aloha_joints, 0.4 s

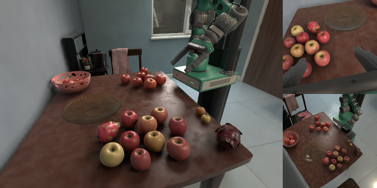R joints -77 -16 19 126 59 26 -139, 389 239 247, 77 -9 -64, -8 -100 4, 110. Torso joints 448. Camera 804 768 440, -34 -82 -46, -92 39 -2
[-1.340, -0.284, 0.326, 2.201, 1.024, 0.457, -2.432, 1.00, 0.448]

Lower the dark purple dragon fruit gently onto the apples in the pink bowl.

[-1.396, -0.214, 0.350, 2.136, 0.784, 0.401, -2.416, 1.00, 0.448]
